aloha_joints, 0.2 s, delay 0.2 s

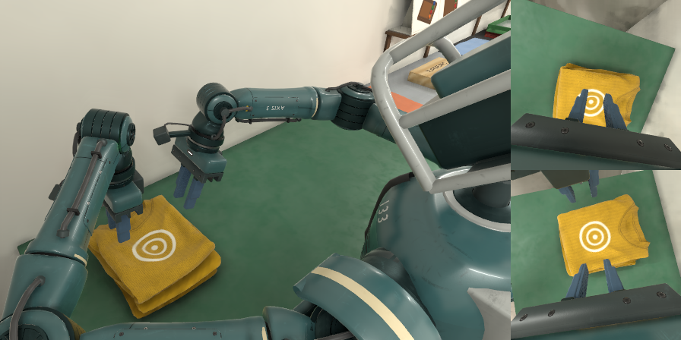R joints 96 -7 -79 67 -87 77 -17, 469 190 164, 8 41 -91, 100 0 9, 29. L joints 100 57 -82 99 88 -107 -49, 472 327 167, 9 15 -99, 100 0 9, 29. Torso joints 258. Base. Camera -24 410 638, 61 -50 -62, -65 -76 -1
[1.748, 1.003, -1.426, 1.730, 1.538, -1.875, -0.859, 0.27, 1.678, -0.118, -1.372, 1.168, -1.514, 1.348, -0.296, 0.26, 0.258, 0.000, 0.000, 0.000]

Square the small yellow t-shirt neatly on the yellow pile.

[1.725, 1.107, -1.407, 1.904, 1.539, -1.845, -0.772, 0.27, 1.676, -0.094, -1.403, 1.312, -1.559, 1.322, -0.199, 0.26, 0.258, 0.000, 0.000, 0.000]
